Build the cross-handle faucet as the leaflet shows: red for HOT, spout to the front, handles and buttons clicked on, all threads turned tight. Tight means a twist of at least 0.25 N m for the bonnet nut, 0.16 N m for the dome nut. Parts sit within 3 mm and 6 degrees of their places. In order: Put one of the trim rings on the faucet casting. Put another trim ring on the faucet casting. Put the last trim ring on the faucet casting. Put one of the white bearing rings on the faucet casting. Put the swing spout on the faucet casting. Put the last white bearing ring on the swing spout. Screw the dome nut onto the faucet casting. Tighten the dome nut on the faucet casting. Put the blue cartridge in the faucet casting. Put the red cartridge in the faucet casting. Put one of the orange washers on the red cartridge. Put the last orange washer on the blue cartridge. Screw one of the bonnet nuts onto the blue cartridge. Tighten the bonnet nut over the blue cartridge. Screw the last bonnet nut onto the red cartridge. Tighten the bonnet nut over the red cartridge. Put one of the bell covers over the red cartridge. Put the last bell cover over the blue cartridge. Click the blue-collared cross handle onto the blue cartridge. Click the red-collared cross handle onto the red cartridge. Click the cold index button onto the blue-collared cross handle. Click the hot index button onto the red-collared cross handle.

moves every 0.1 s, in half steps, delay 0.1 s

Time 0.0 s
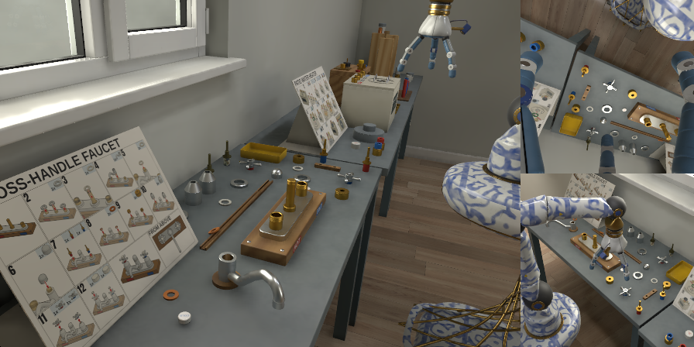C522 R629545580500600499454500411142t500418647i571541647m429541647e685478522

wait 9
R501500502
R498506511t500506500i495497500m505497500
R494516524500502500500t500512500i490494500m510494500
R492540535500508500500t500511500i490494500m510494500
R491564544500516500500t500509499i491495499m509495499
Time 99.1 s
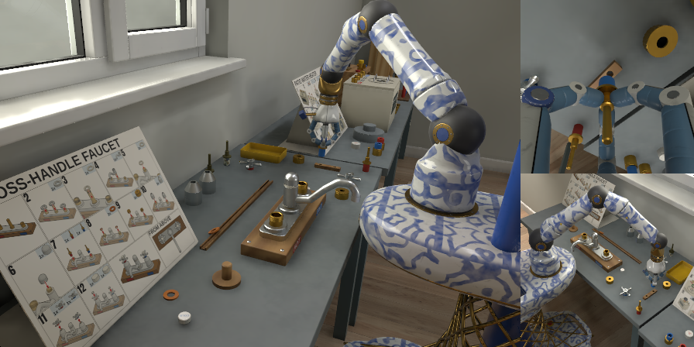C522 R561617601499600501513499599009t500487632i511506632m489506632e575509533

R470468394497462499500
R470470394497460499500
R468474392497460499500
R468476392497460499500
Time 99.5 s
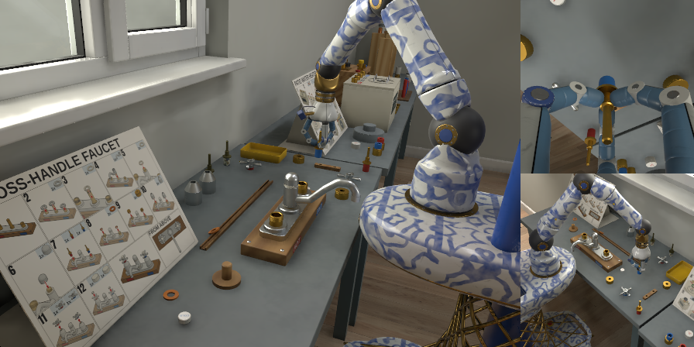C522 R555610578499600501487499599009t500487632i511506632m489506632e577496518

R468478392499460498500
R467478391499462498500
R468480392497468499500
R468484392497476499500
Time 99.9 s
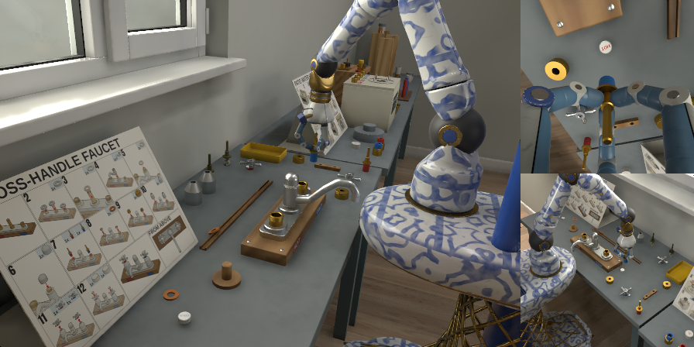C522 R548605556500600501459499591009t500487632i511506632m489506632e581488504

R470488400498482501500
R475492413498488501500
R481496432
R484504453
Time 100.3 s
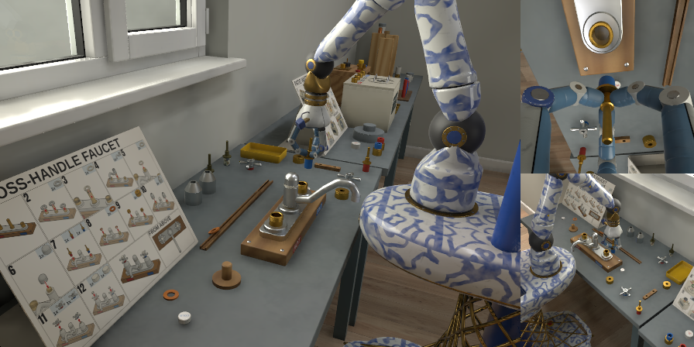C522 R541602535499600501447499585009t500487632i511506632m489506632e586484494

R489506472
hold
hold
R500498500
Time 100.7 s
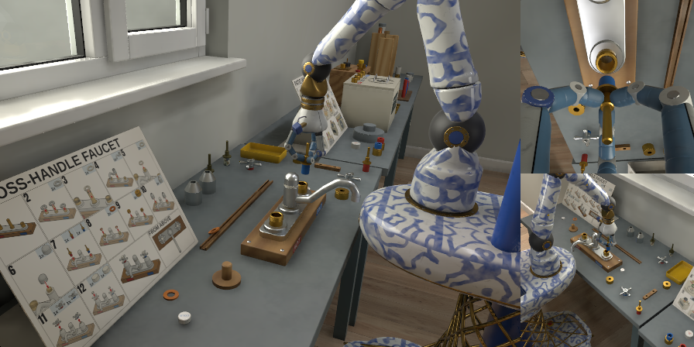C522 R539603528500600501446499584009t500487632i511506632m489506632e586483492

hold
R498504494
R492516484
R490522480
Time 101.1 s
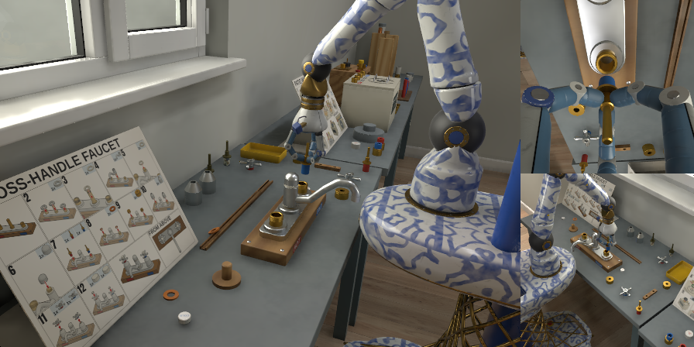C522 R539603528500600500447500585009t500487632i511506632m489506632e585483492

R492524484
R496522491
R498516494
R499518498
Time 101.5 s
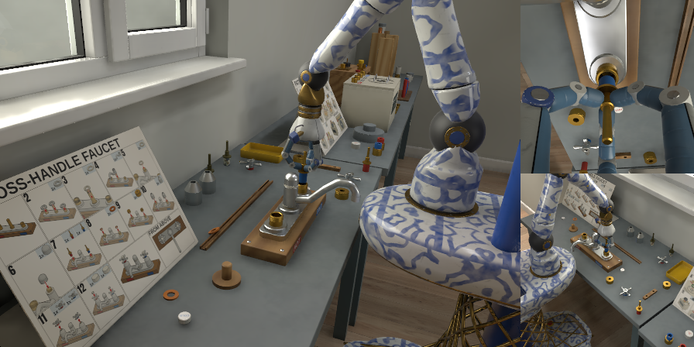C522 R537608524500600500447500585009t500487632i511506632m489506632e582485492

R500526500
R500530500
R500528500
R500520500
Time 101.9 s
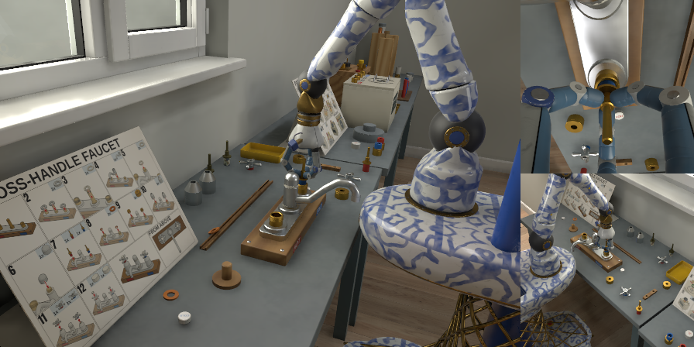C522 R537614524500600500447500585009t500487632i511506632m489506632e578486494

R500510500
hold
hold
R500500500500498500500t500502498i496498497m504498497
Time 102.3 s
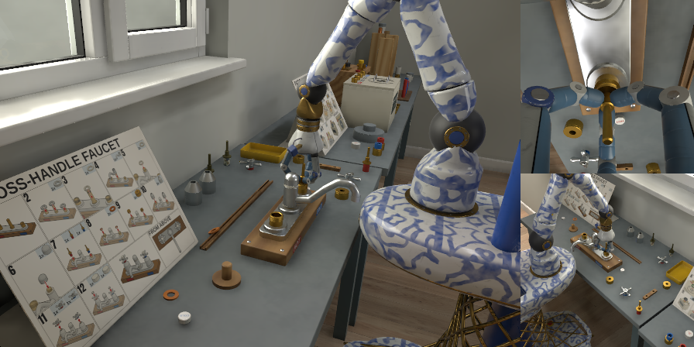C522 R537616524500600500447500585009t500487631i511506632m489506632e576488495

Rt500501500i499500500m501500500
R500500500500498500500t500499500i501500500m499500500
R501496502t500498500i501501500m499501500
R507486508t500497500i502501500m498501500
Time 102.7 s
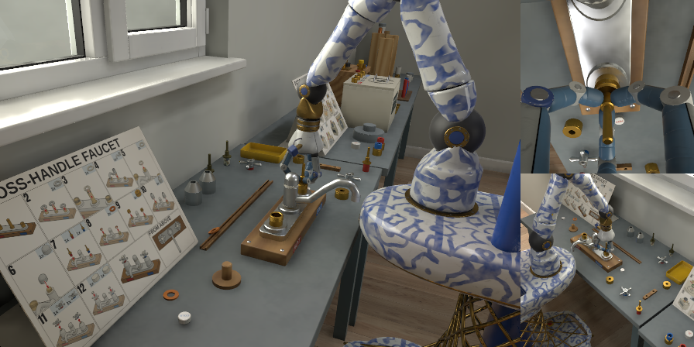C522 R537616524500600500446500584011t500486632i512506632m488506632e576488495

R516472520500502500500t500497500i502501500m498501500
R533468541500506500500t500494500i506504500m494504500
R549468561500508500500i506504499m494504500
R560476573500510500500i504503500
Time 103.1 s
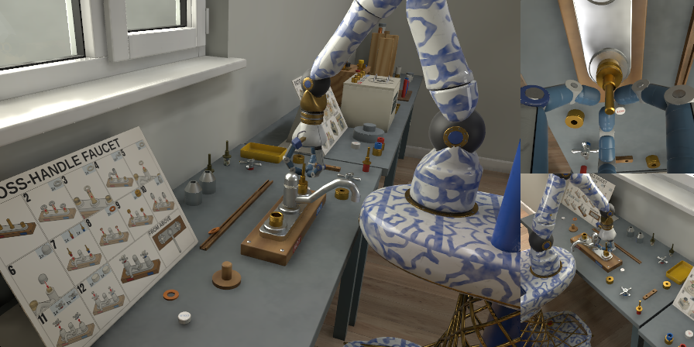C522 R541612528500600500447500585019t500482632i516508633m486508632e581486495

R564482578500514500500i501501500
R565488582501518497500
R568490583501522497500t500499501
R567494581500526500500
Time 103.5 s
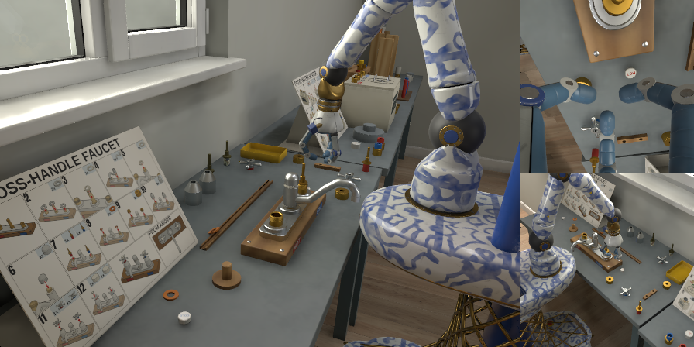C522 R554608545499600500456500590028t500479632i519511632m481511633e587485500

R567496581500528500500
R567500581501528497500
R568500583501528497500
R568502583502528499500
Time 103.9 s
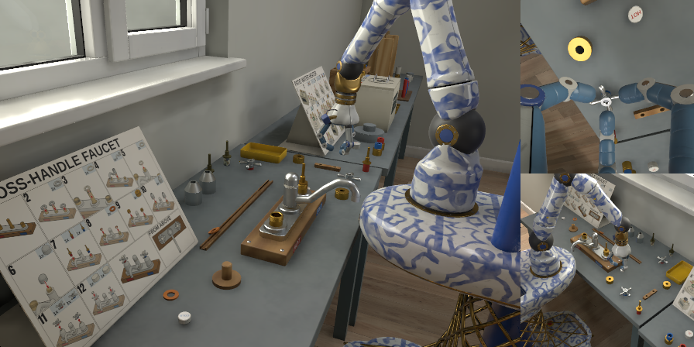C522 R567607560499600499471500596028t500478633i519511632m481511633e588486507

R568504583502528499500
R567504581502526499500
R565506582502522499500
R564508578502516499500
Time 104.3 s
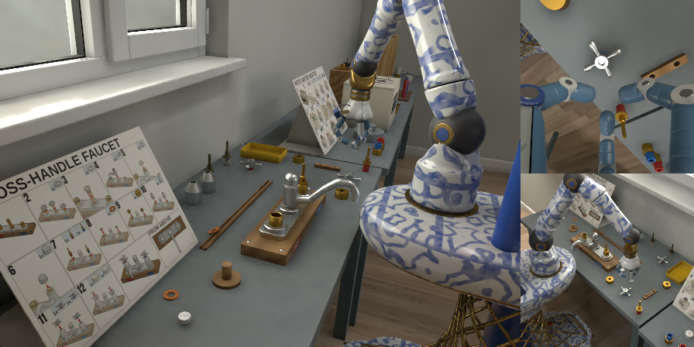C522 R583607579500600500494500600028t500478633i519511632m481511633e589491518

R563510575502512499500
R555510565502508499500
R544512554
R532512539502502499500
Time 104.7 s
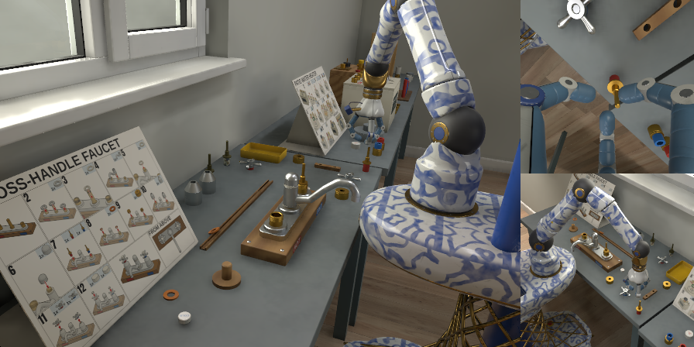C522 R596609595500600499504501600028t500478633i519511632m481511633e591498529

R521512526
R509508514
hold
hold
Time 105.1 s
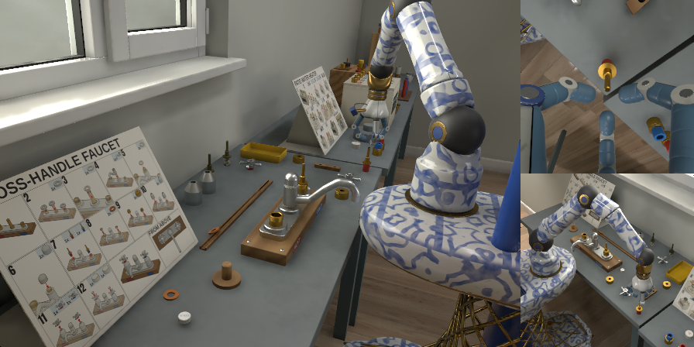C522 R601612601500600500505500600028t500478633i519511632m481511633e593502535

hold
R500514500
R500528500
R499544498
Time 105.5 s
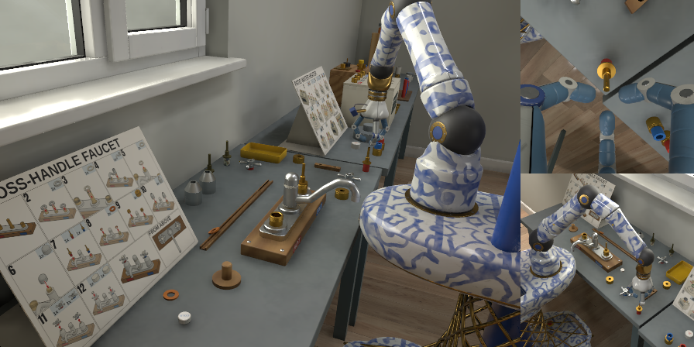C522 R601613601500600500505500600028t500478633i519511632m481511633e593502535

R499554498
R499554498
R500546500
R500534500
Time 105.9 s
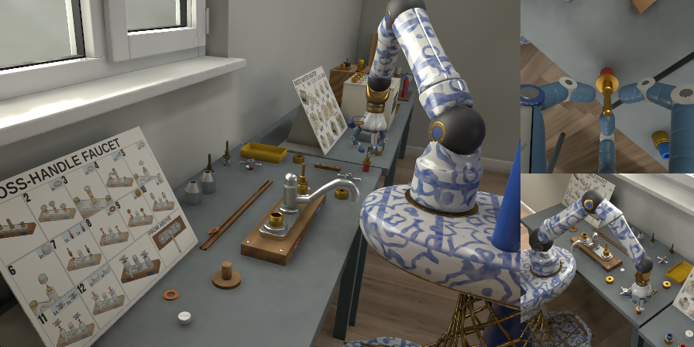C522 R601623601500600500505500600028t500478633i519511632m481511633e592507539

R500522500
R500510500
hold
R500500500
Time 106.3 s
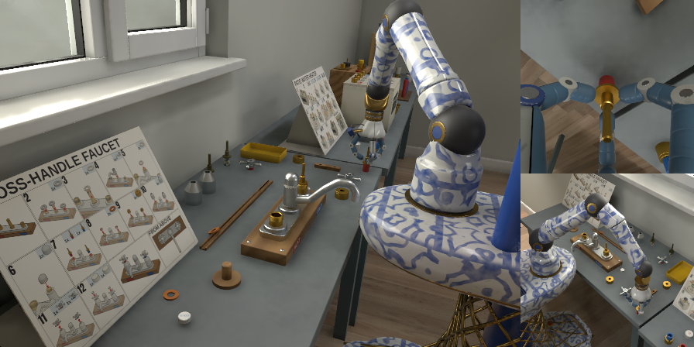C522 R601629601500600500505500600028t500478633i519511632m481511633e592510542

hold
Rt500503500i498499500m502499500
Rt500505500i496498500m504498500
Rt500505500i496498500m504498500
Rt500504500i496498500m504498500
Rt500504500i496497500m504498500
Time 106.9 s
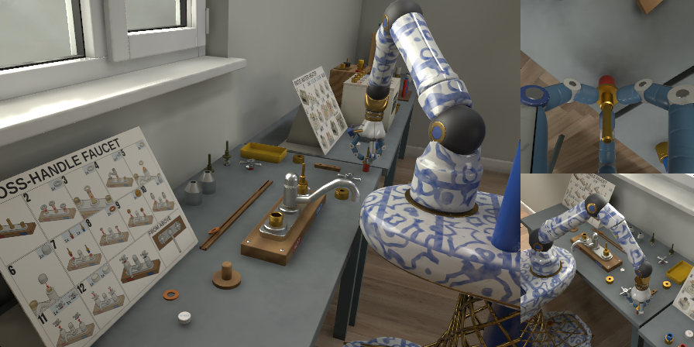C522 R601629601500600500505500600021t500482633i516510632m484509633e592510542

Rt500504500i496497500m504497500
Rt500504500i496497500m504497500
Rt500504500i496498500m504497500
Rt500501499i498499499m502499499
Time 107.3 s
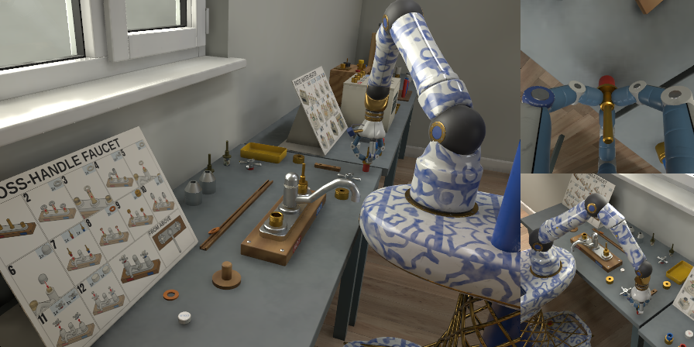C522 R601629601500600500505500600011t500487633i512507633m488507633e592510542

Rt500503497i495497496m505497496
Rt500506495i492495493m508496493
Ri492495493m509495493
R499496498m508496494
R497482493i492496495
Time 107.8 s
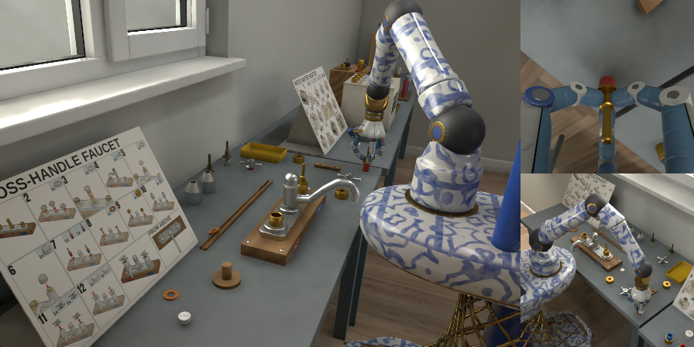C522 R601629601500600500505500600009t500487632i511506632m489506632e592510542

R490462485
R476446466500498500500
R464438450500496500500
R454438434498490501500
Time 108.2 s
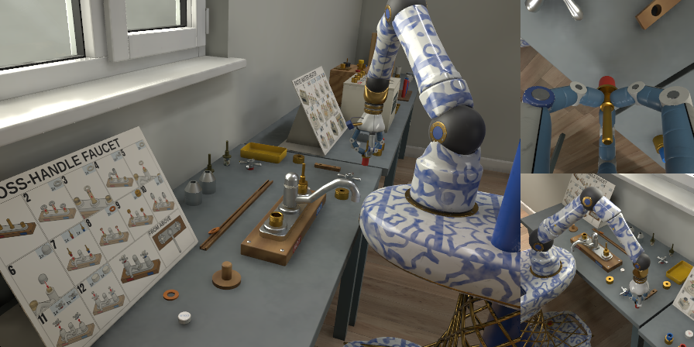C522 R598620596500600501504499600009t500487632i511506632m489506632e591504536

R447440424498484501500
R446446420498480501500
R443450417497474499500
R443456417497468499500
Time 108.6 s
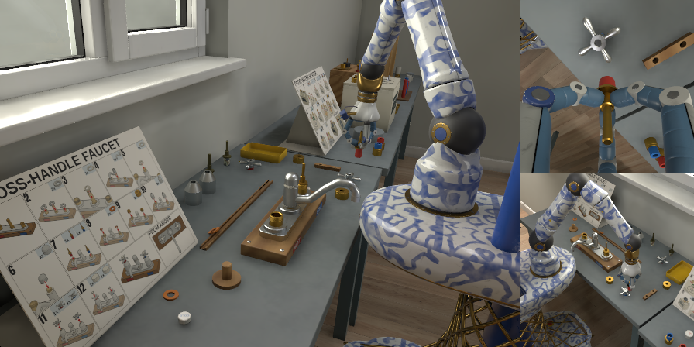C522 R586608580500600501492499600009t500487632i511506632m489506632e590492520

R441458418499466498500
R440460416498462501500
R439462412498458501500
R439466412497454499500
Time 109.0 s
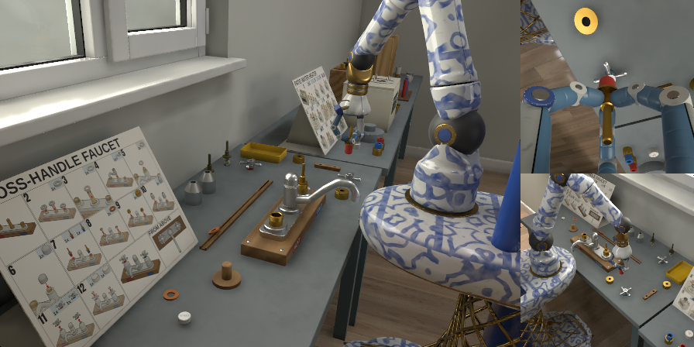C522 R574599562500600501466499594009t500487632i511506632m489506632e593484505

R439468412497454499500
R439470412497452499500
R439470412498452501500
R436472411498452501500
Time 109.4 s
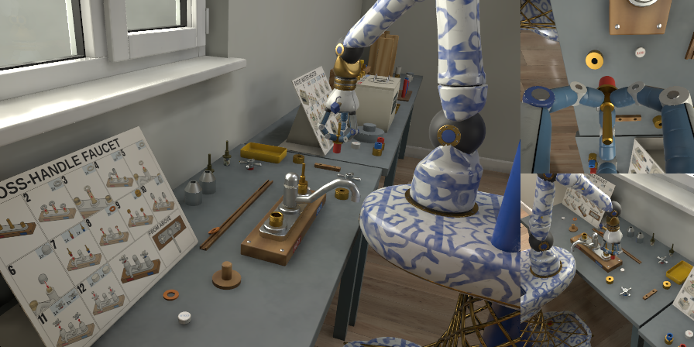C522 R561593544500600501436500577009t500487632i511506632m489506632e598480493

R436476411498452501500
R435480409498452501500
R435482409498454501500
R435484409498456501500
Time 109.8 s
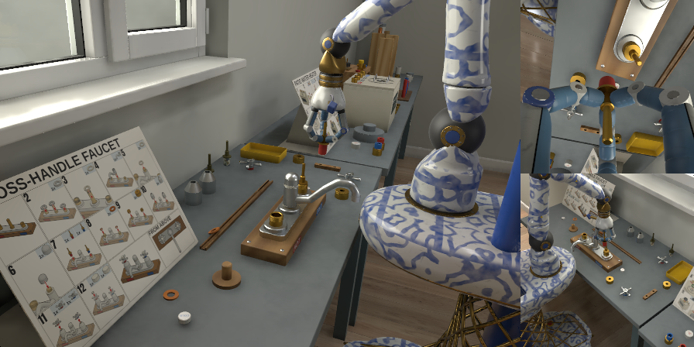C522 R548588525500600501414500551009t500487632i511506632m489506632e602479486

R435488409498458501500
R435492409497462499500
R435498407498466501500
R435506409498470501500
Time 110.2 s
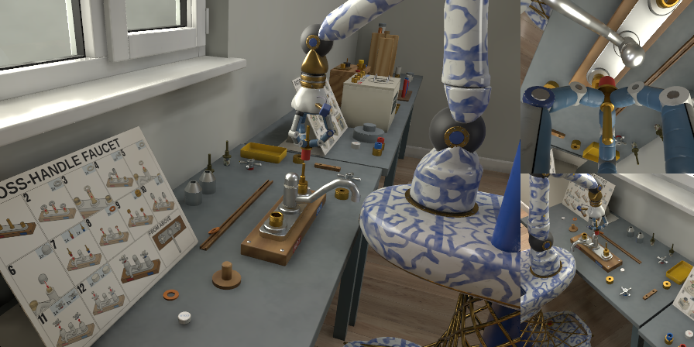C522 R534586507501600501403500524009t500487632i511506632m489506632e600479484

R438514410498474501500
R439530414498480501500
R445544423498486501500
R459554443
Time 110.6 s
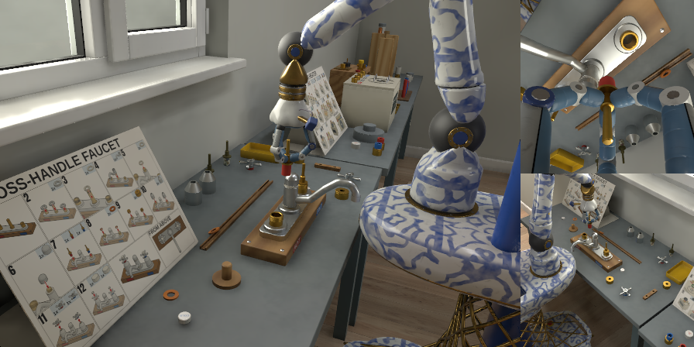C522 R521590488501600501400501507009t500487632i511506632m489506632e590481483

R471558462499496503500
R484550480
R493538492i493495495m507495495
R499522498
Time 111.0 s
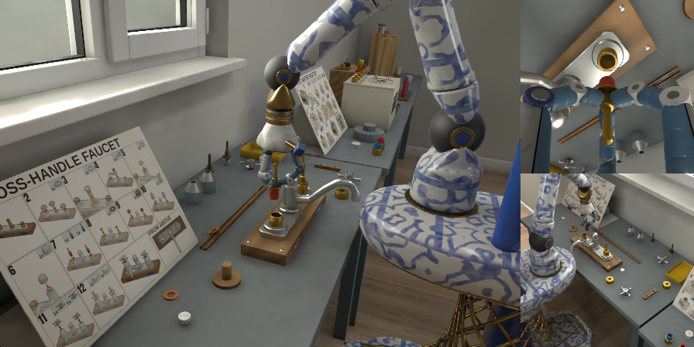C522 R516601481501600500400501504009t500487632i511506632m489506632e578485483

hold
hold
hold
R505510492
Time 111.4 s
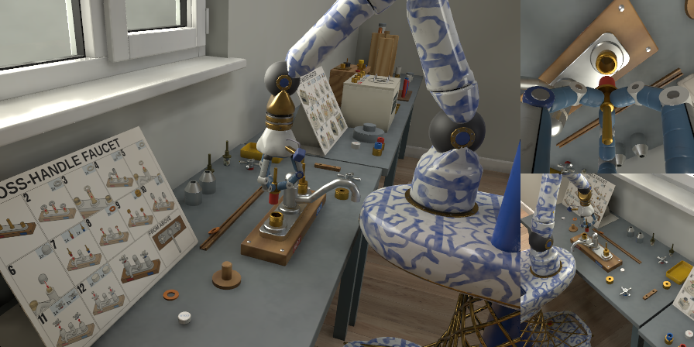C522 R516603481500600500400500504009t500487632i511506632m489506632e576486483

R512520481
R510524481
R507522489
R505518496
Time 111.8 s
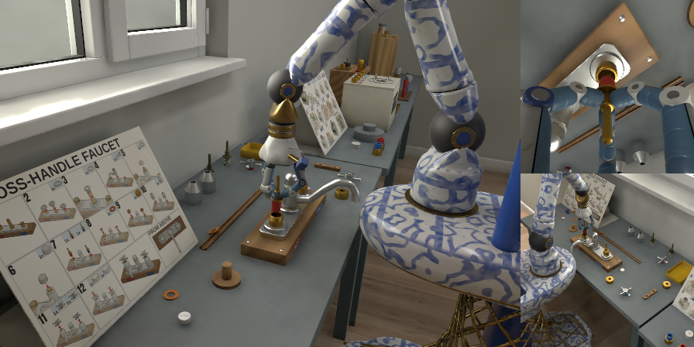C522 R517607478500600500400500504009t500487632i511506632m489506632e575486482

R501516497
R500522500
R500530500
R500530500
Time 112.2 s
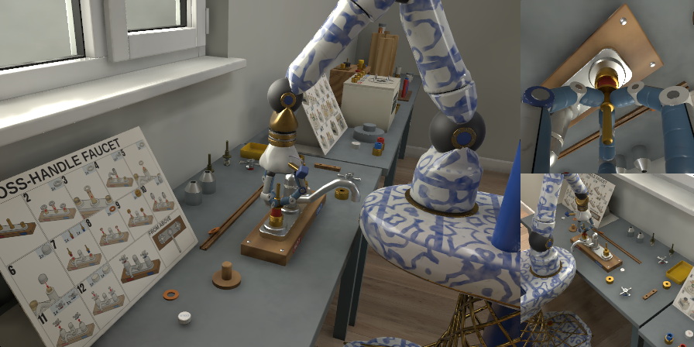C522 R518612477500600500400500504009t500487632i511506632m489506632e572488482

R500526500
hold
R500504500
hold
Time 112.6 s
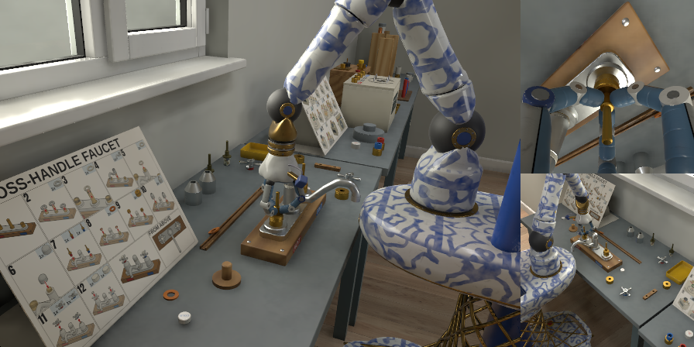C522 R518616477500600500400500504009t500487632i511506632m489506632e569490482

hold
Rt500504497i494496496m505496496
R500500500500498500500t500501499i498499499m502499499
Rt500499500i501500500m499500500
R500496500t500499500i501501500m499501500
R495484491t500498500i502501500m499501500
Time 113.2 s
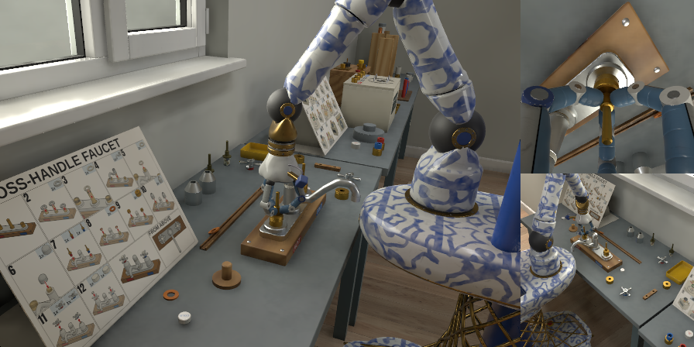C522 R518616477500600500400500503010t500487632i511506632m489506632e569490482

R484470480t500498500i502501500m498501500
R463470459500496500500t500495500i505503500m495503500
R442478438500486500500t500489500i509506500m490506499
R431492430500462500500i509505500m491506500
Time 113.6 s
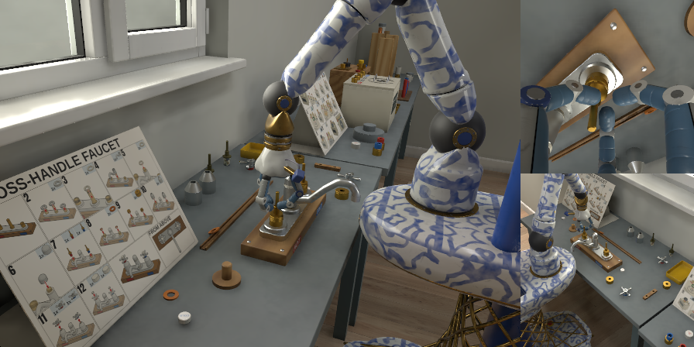C522 R514612473500600500400500502017t500483633i514508632m486508632e569489481

R429502431500440500500t500494500i506504501
R435508437500428500500
R444512444501424502500
R451512450501424502500
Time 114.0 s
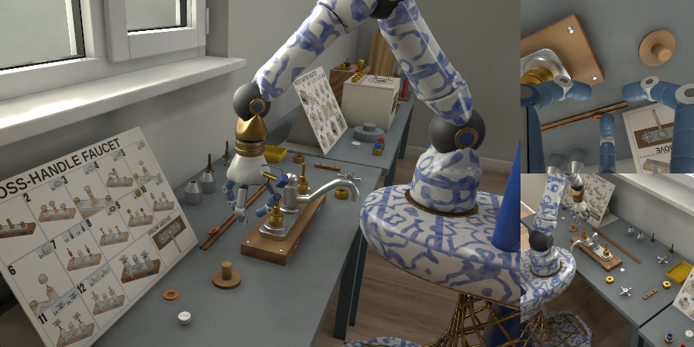C522 R501611460501600500404501471037t500473633i522513632m477513632e559497478

R452512454500422500500i501500500
R451514455500422500500
R451516455499424503500
R450518453499424503500
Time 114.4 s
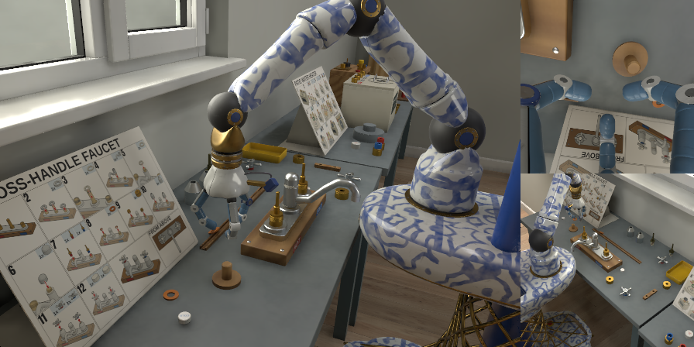C522 R490614450501600501435501424038t500473633i523513633m477514632e549506477

R449522451500426500500
R442528443500428500500
R436532439501436502500
R440534444499456503500
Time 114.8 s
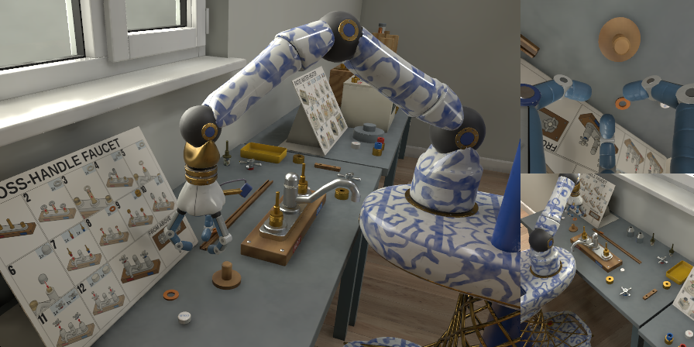C522 R477619438501600500491500400038t500473633i523513633m477514632e539519474

R450534453499478503500
R464532467499492503500
R475526480
R488514490
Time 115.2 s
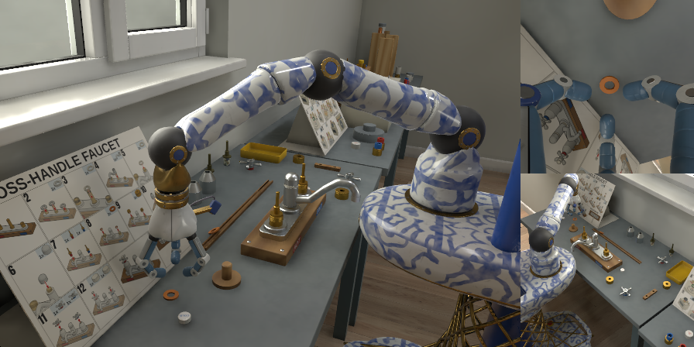C522 R466626428501600500513500401038t500473633i523513633m477514632e533535465

R497504497
R500500500
hold
R500502500
